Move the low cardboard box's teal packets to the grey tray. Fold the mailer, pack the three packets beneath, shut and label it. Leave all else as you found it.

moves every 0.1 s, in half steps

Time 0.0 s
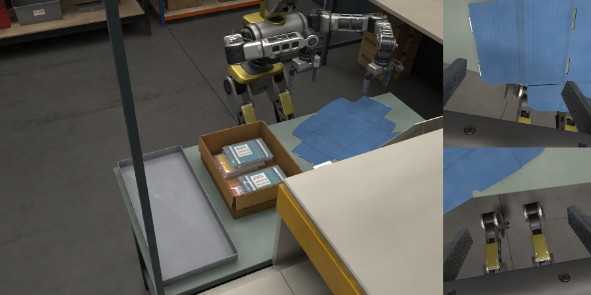C541 R582752642500600500413500452110e511708631 L667771662500600500413500451110e679726733

hold
R500494500 L500494500
R500480500e500482500 L500480500e500482500
R500468500e500466500 L500468500e500466500
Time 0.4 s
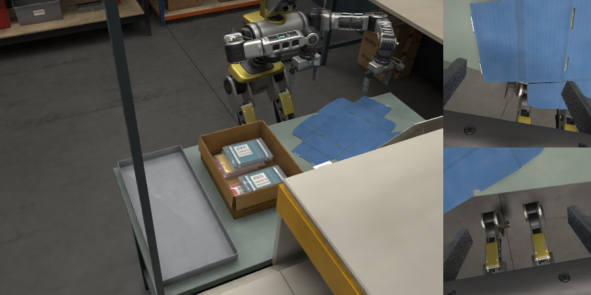C541 R582749642500600500413500452110e511706631 L667767662500600500413500451110e679725733

R500464500e500462500 L500464500e500462500
R500474500e500472500 L500474500e500472500
R500488500e500486500 L500488500e503486501
hold
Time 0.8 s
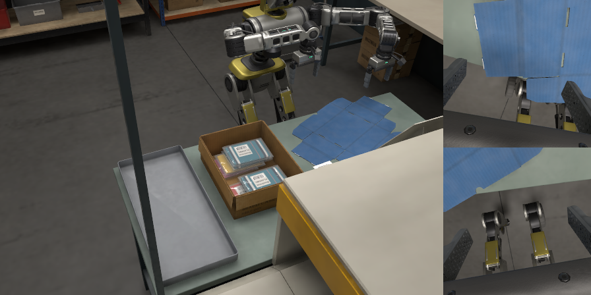C541 R582745642500600500413500451110e511700631 L667763662500600500413500451110e679719733

hold
hold
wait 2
R503500505504500498500
R506502515509500495500
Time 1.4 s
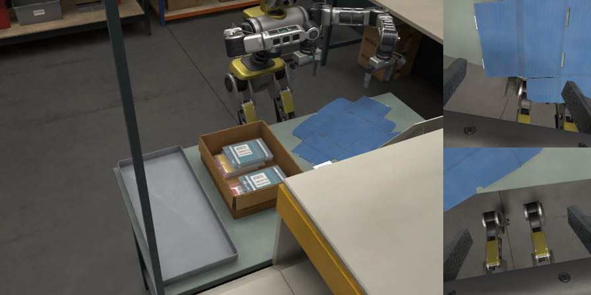C541 R582745643501600501413501451110e511701631 L667763662500600500413500451110e679719733

R508506525514498493500e496506497
R513506534520498492500e495504498
R518506543526500489500e494510497
R521502552533500485500e491514496
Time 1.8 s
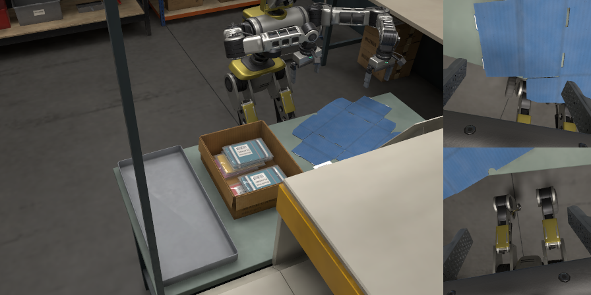C541 R585746650507598516413514452110e510702630 L667763662500600500413500451110e679719733

R523496560538502482500e488516495
R526488568543504480500e486520494
R530478570550508479500e486522494
R534466570553512477500e484522495
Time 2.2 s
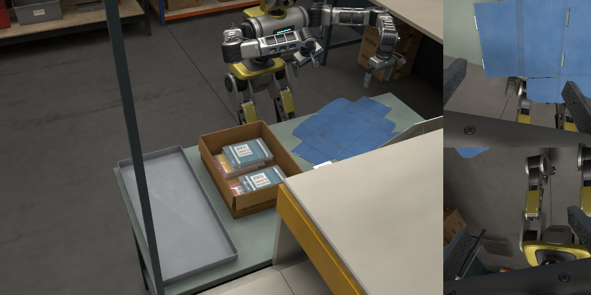C541 R591743664522586546416541464110e507706629 L667763662500600500413500451110e679719733

R537452566558516477500e484524495
R538440559562520477500e484528495
R539428545567526476500e478528496
R542420525570532479500e480530497
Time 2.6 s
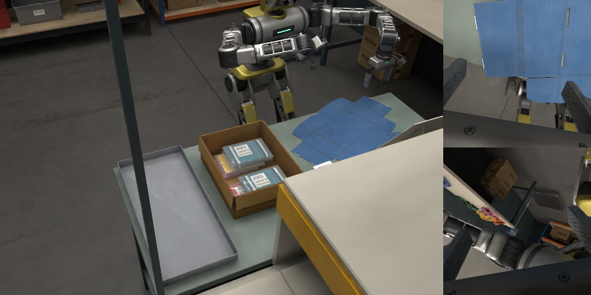C541 R599731677545552573423564502110e503711628 L667763662500600500413500451110e679719733

R545416504572536483500e480534497
R547416478575542488500e477530499
R546424454576548494500e478530500
R543442428575552501500e473536500
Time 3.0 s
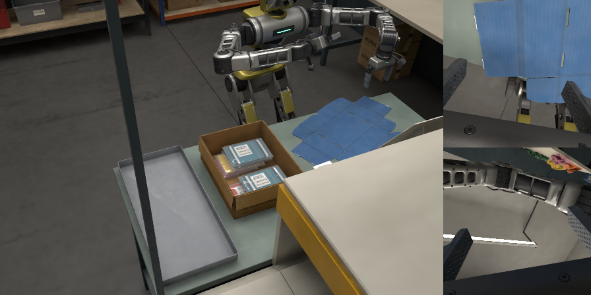C541 R609713673571505570439553558110e498718628 L667763662500600500413500451110e679719733

R540462404574556509500e474532502
R540486387576556517500e481526503
R537512377577556527500e488520502
R531538373579556535500
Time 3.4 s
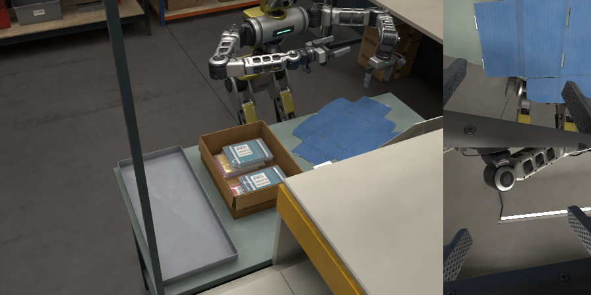C541 R618709649594486530469500595110e494723628 L667763662500600500413500451110e679719733

R523558380578554538500
R512578390579550542500e504508498 Le500502500
R503590406580548546500e508502498 Le500502500
R492600425580546549500e515496499
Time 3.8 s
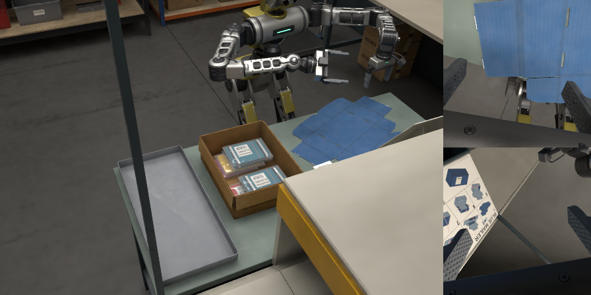C541 R621726625599513490515442580110e495725628 L667763662500600500413500451110e679719733

R483598441580546549500e520486499
R471594454580548549500e523474497
R464582465575552549500e530464498
R456566476567556546500e531454499
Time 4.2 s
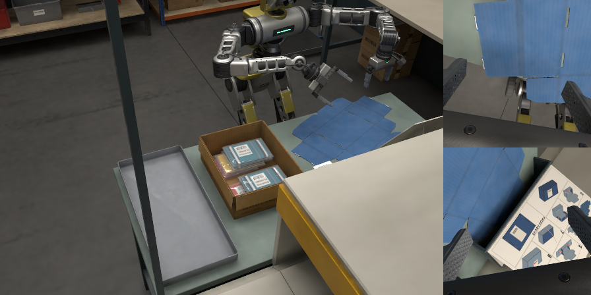C541 R615746614579557478561424522110e499720627 L667763662500600500413500451110e679719733

R447554485562558545500e530454502
R443536494555558541500e530452505
R442524501548558540500e528458506
R441512508540554538500e524458508
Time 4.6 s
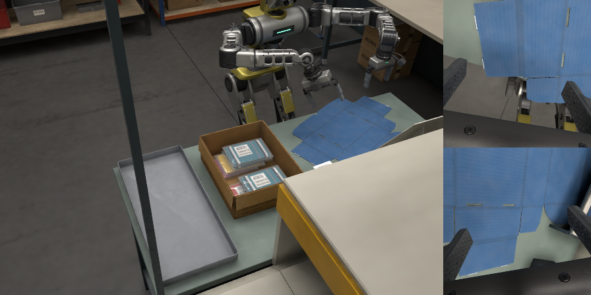C541 R603755613546587481577450461110e505710628 L667763662500600500413500451110e679719733

R443502512535550536500e523462509
R447494514528546533500e521464509
R452490516523540531500e519468510
R459486517518536527500e516472510
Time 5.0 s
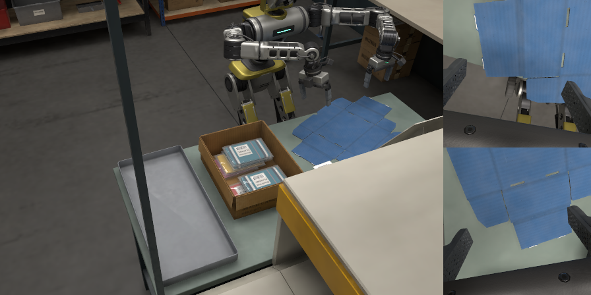C541 R591754616518598491566481427110e510702630 L667763662500600500413500451110e679719733

R465484516516530521500e511476508
R471484513512524519500e508480507
R477488512510518515500e508486507
R485490510506514511500
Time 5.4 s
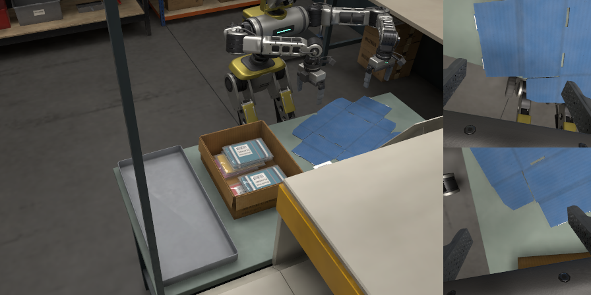C541 R584751619503600499552497414110e512698632 L667763662500600500413500451110e679719733

R491494505503508505500
R496496502
hold
hold
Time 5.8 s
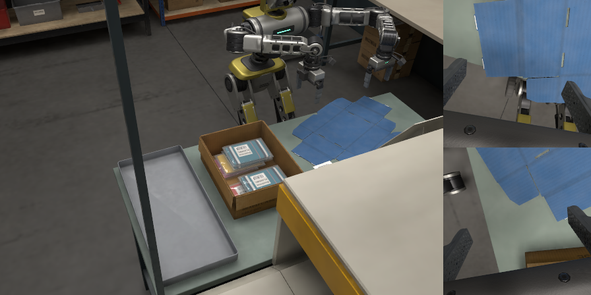C541 R583750620500600500548500413110e512697632 L667763662500600500413500451110e679719733

L480492492500530500460
L462484484500558500460
L456480480500568500460
L457480482500568500486
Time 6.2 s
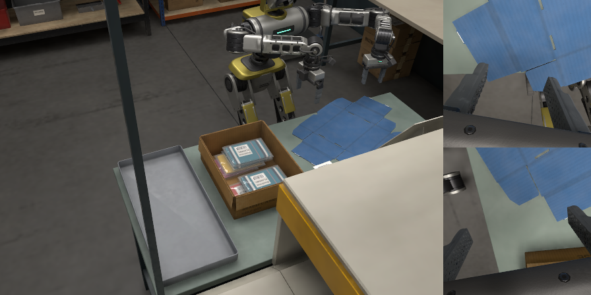C541 R583750620500600500549500413110e512697632 L659759659500600500400500491060e677718729

L457480482500568500500e487488471
L455480483500568500500e486482473
L457480482500568500500
L457480482500568500500
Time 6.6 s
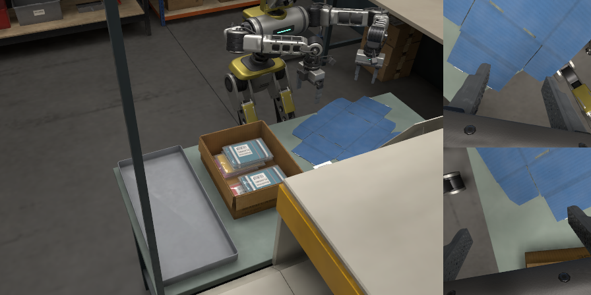C541 R583750620500600500549500413110e512697632 L650755655500600500409500542060e674715722

L457480482500568500500
L457480482500568500500
L457482482500568500500
L459484483500562500500
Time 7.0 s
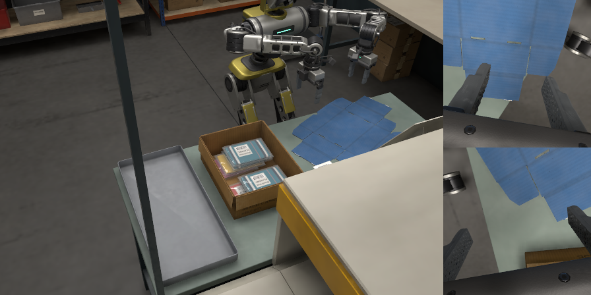C541 R583750620500600500549500413110e512697632 L640751651500600500442500582060e670714715

L474488489500538500500
hold
R500500500
hold
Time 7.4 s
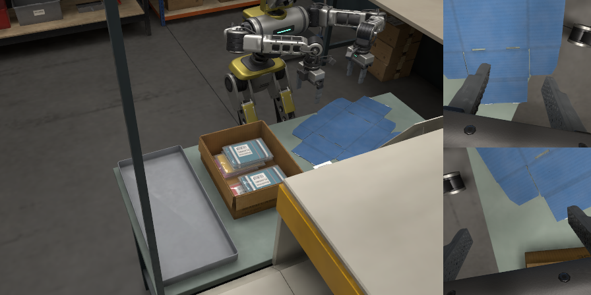C541 R583750620500600500549500413110e512697632 L638750650500600500451500587060e668714713

L500500500500500500500 B499500499
B494500493
B483500480
B470501466
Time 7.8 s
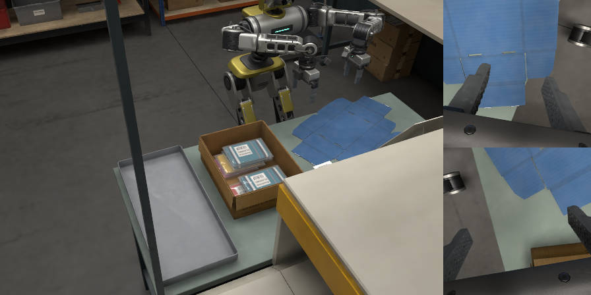C541 R576750623500600500545500411110e507697636 L632750651500600500455500589060e666714713

R495498503 L496498502 B458502453
R496498502 B450503443
L498500501 B443503435
R498498501500502500500 B439504430
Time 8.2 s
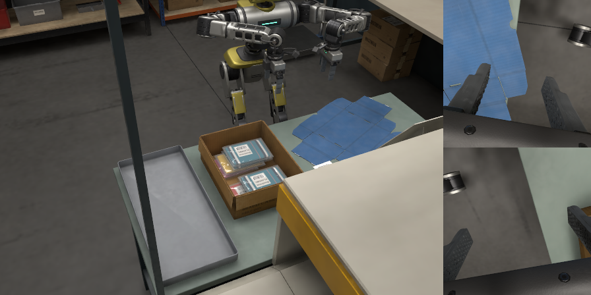C541 R545750642500600500528500404110e482697665 L605750659500600500472500596060e651714713

R498498501 L498498501 B437504428
B438504429
L500500500 B442504432
B448503439
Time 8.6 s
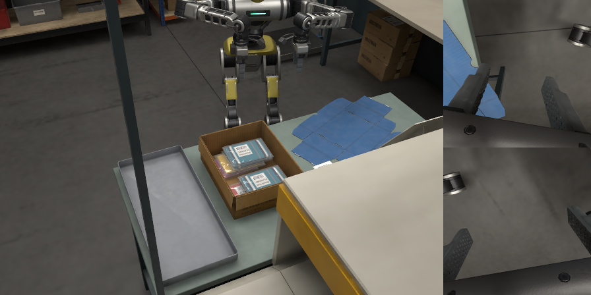C541 R514750671501600500506500400110e457697707 L576750675500600500493500600060e633714718

B456502448
R502502499 B465502460
L504502498 B477501473
R504502498 B489500487
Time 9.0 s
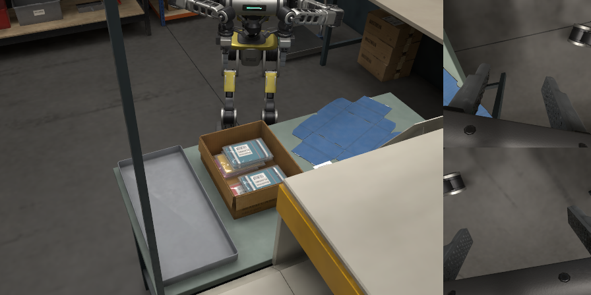C541 R501750688500600499495500400110e447697735 L563750685500600500504500600060e623714722

R504502495501498502500 L503502496 B501500494
B511500489
B520500478
R495502498 B528499467
